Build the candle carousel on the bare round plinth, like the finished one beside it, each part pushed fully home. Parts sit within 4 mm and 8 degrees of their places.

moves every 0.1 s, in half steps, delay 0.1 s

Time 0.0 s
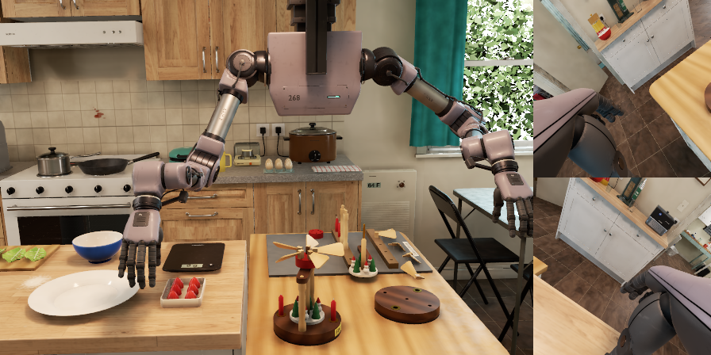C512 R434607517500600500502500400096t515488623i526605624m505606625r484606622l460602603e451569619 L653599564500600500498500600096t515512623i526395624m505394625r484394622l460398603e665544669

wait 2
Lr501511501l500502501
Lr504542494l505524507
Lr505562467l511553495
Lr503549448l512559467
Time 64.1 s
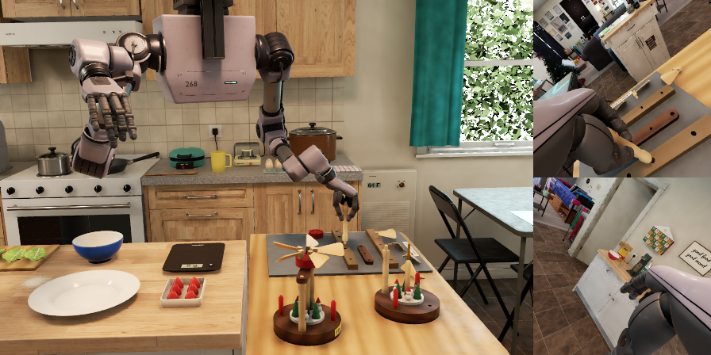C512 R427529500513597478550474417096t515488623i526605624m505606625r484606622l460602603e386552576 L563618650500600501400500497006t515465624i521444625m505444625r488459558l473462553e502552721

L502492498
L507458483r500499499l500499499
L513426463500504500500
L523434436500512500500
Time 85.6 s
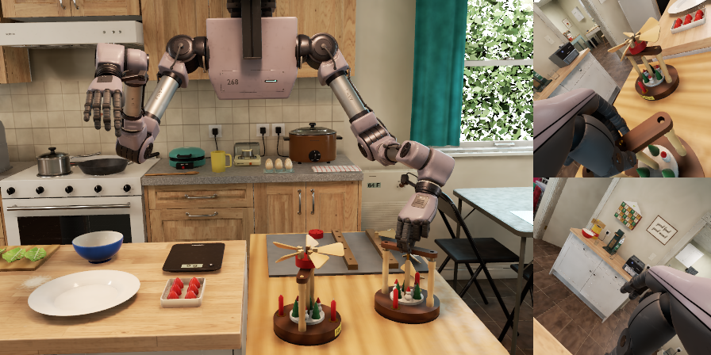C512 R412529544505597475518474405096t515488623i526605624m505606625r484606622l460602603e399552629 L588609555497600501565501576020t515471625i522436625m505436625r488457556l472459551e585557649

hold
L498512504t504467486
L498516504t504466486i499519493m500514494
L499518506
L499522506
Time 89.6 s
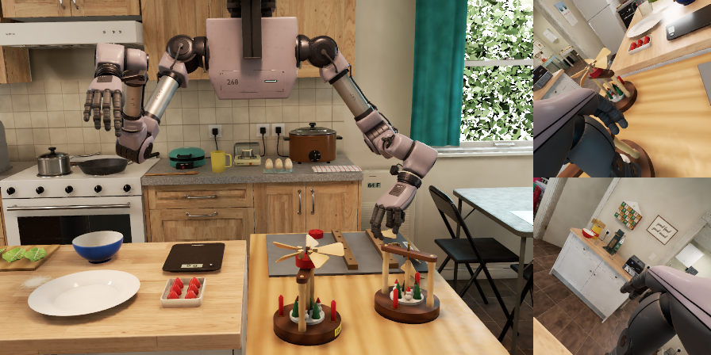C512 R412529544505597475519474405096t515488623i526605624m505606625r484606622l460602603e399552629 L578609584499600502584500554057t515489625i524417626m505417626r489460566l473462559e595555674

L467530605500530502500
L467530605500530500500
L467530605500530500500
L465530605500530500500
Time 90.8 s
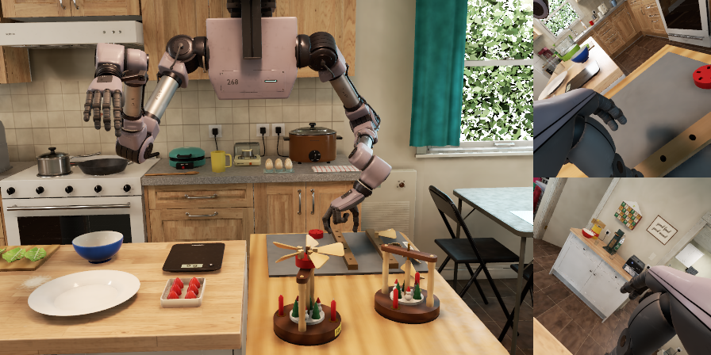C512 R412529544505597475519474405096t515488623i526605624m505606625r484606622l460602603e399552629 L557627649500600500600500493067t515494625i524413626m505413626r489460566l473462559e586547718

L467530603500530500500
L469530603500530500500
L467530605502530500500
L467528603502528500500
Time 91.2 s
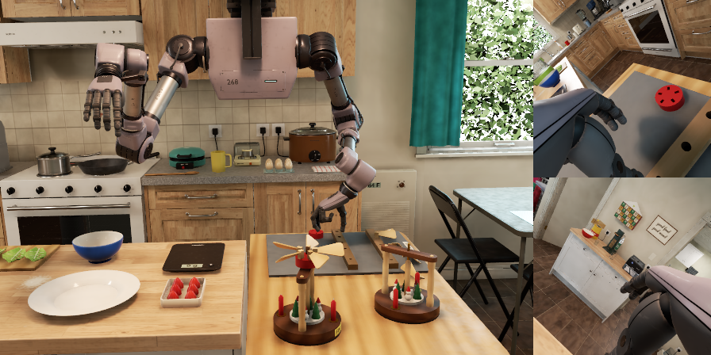C512 R412529544505597475518474405096t515488623i526605624m505606625r484606622l460602603e399552629 L550633671500600500596500471067t515494625i524413626m505413626r489460566l473462559e571545730

L464528601500528500500
L467528603500530500500
L468528599500528500500
L481516562500518500500
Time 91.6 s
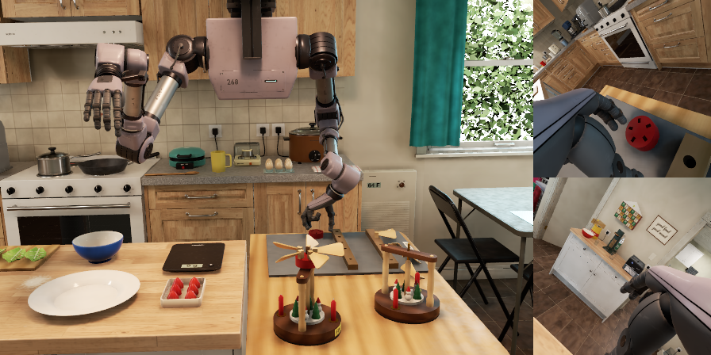C512 R412529544505597475519474405096t515488623i526605624m505606625r484606622l460602603e399552629 L543639692499600500588500452067t515494625i524413626m505413626r489460566l473462559e553541739

L494506523
hold
hold
hold
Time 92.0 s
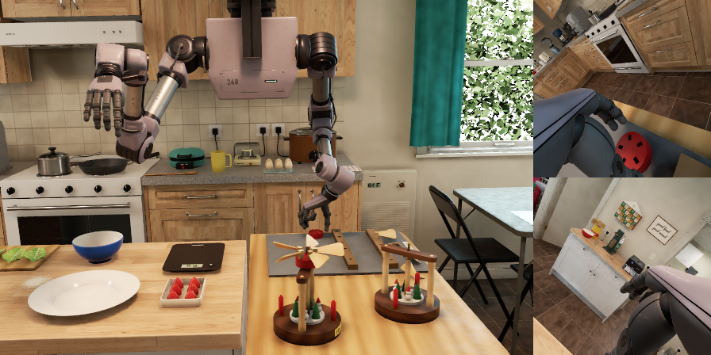C512 R412529544505597475518474405096t515488623i526605624m505606625r484606622l460602603e399552629 L542640695500600500586500450067t515494625i524413626m505413626r489460566l473462559e551541740

hold
L500512496
L502524496i500501500m500502500
L502526496t500496500i500504500m500505500
L502520500
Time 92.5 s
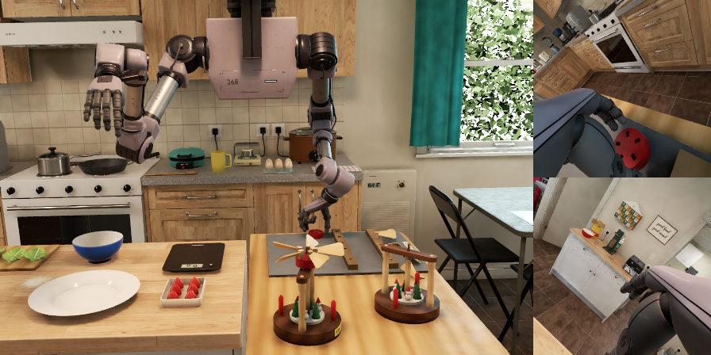C512 R412529544505597475518474405096t515488623i526605624m505606625r484606622l460602603e399552629 L543643695500600500586500450064t515494625i524414626m505415626r489460566l473462559e551543738

L500512500i500504500m500505500
Lt500497500i500504500m500505500
Lt500497500i500505500m500506500
Lt500497500i500505500m500506500
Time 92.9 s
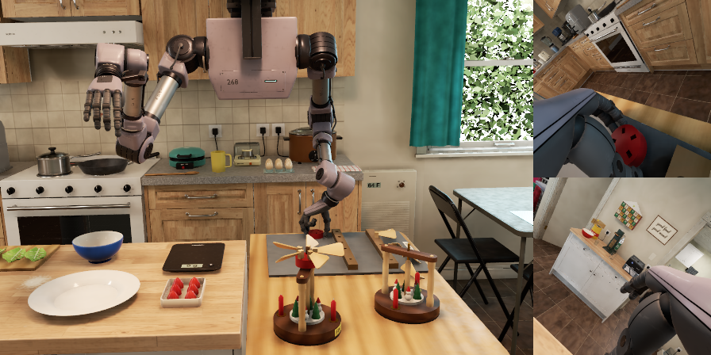C512 R412529544505597475519474405096t515488623i526605624m505606625r484606622l460602603e399552629 L543645694500600500586500450054t515489625i524420626m505421626r489460566l473462559e551544737

Lt500497500i500505500m500506500
L500498500t500501500i499505500m500501500
L500494500i499506500
L500488500t500499500i500501500m500502499
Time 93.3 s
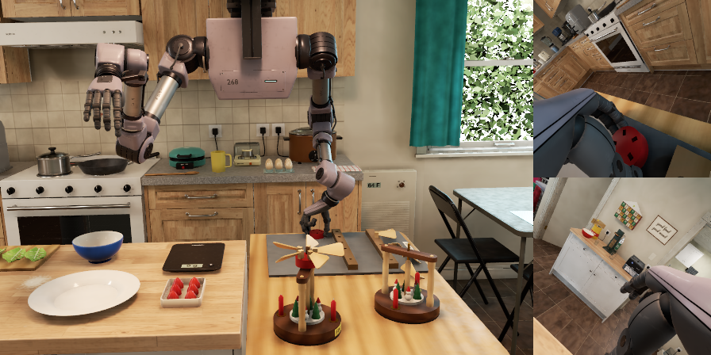C512 R412529544505597475519474405096t515488623i526605624m505606625r484606622l460602603e399552629 L543644694500600500586500450051t515490625i523425626m505424626r489460566l473462559e551543737

L500482500t501490499i500503499m500506498r500500499l500500499
L500478500t501482498i500506499m500509498r500500497l500500497
L500472500t501479497i499508498m500509497
L500472500i499509498r500500497l500500498
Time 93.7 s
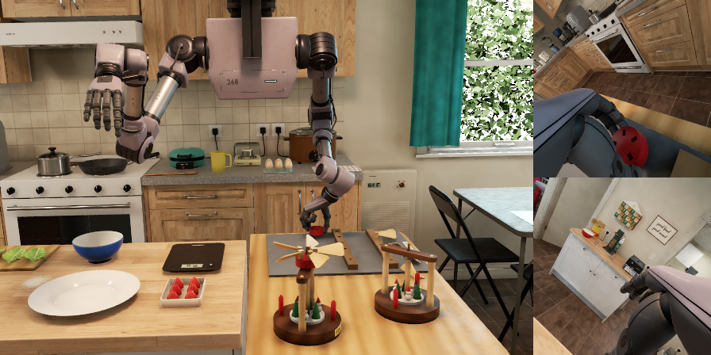C512 R412529544505597475519474405096t515488623i526605624m505606625r484606622l460602603e399552629 L543640694500600500586500450047t515488624i523425625m505426625r489460563l473462557e551541739

L500482500t501480497i499511498m500512497r500500497l500500498
Ll500500498
Lr500500497l500500498
L500500500
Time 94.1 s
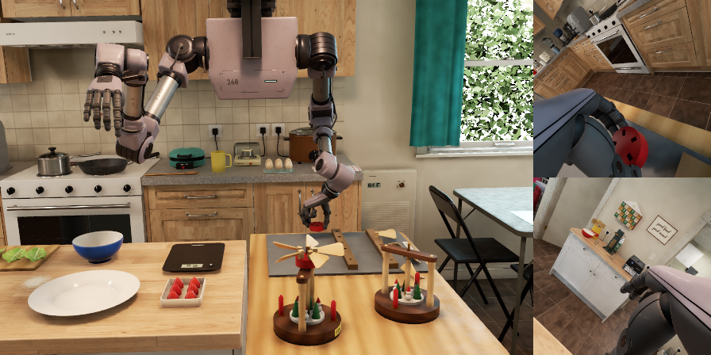C512 R412529544505597475518474405096t515488623i526605624m505606625r484606622l460602603e399552629 L543638694500600500586500450047t514488624i523426625m505427625r489460560l473462555e552540740

L501498494500498500500t502479497i499509498m500511497r500499497l500499498
L513488459500492500500
L525476420500486500500
L535470395498482500500r500499498l500499498
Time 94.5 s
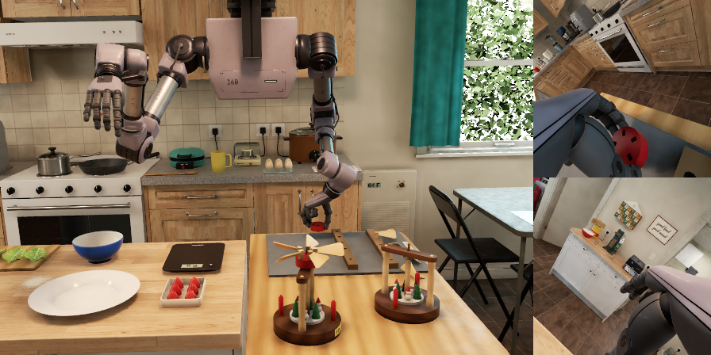C512 R412529544505597475518474405096t515488623i526605624m505606625r484606622l460602603e399552629 L545635686500600500589500454047t515488624i523426625m505427625r488459557l473461553e557542737

L533470397498482500500
L533470397500482500500
L533470397500480500500
L535470395498480500500
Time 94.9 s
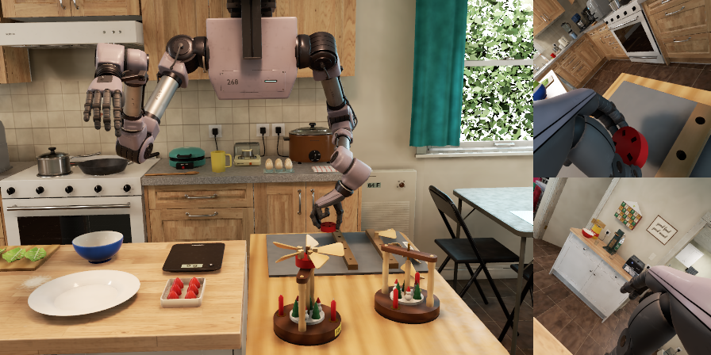C512 R412529544505597475518474405096t515488623i526605624m505606625r484606622l460602603e399552629 L552629665500600500594500467047t515488624i523426625m505427625r488458556l472461551e574547726

L534470399498482502500
L533470397498482502500
L533470397498482500500
L532470399498482500500
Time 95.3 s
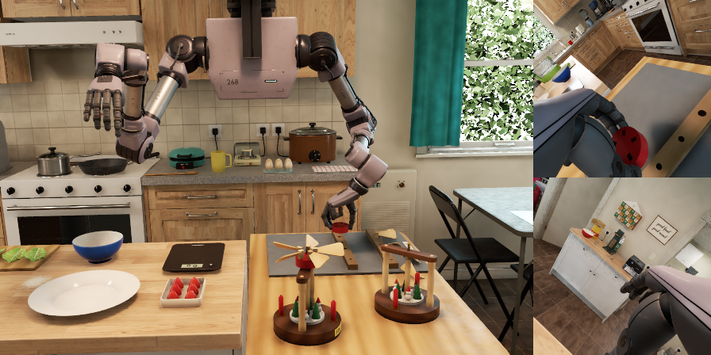C512 R412529544505597475518474405096t515488623i526605624m505606625r484606622l460602603e399552629 L559623644500600499598500479047t515488624i523426625m505427625r488458556l472461551e588549712

L531470397498480500500
L533470397498480500500
L532470399498482500500
L534470399498482500500
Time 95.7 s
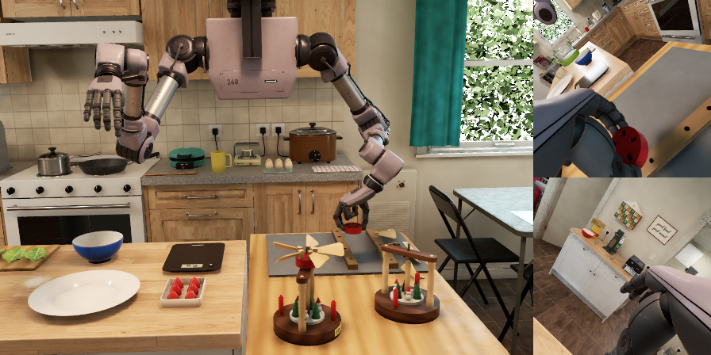C512 R412529544505597475518474405096t515488623i526605624m505606625r484606622l460602603e399552629 L566616622500600498600500493047t515488624i523426625m505427625r488458556l472461551e596551696

L533470397498482500500
L533470395498482500500
L531470397498482500500
L532470399498480500500
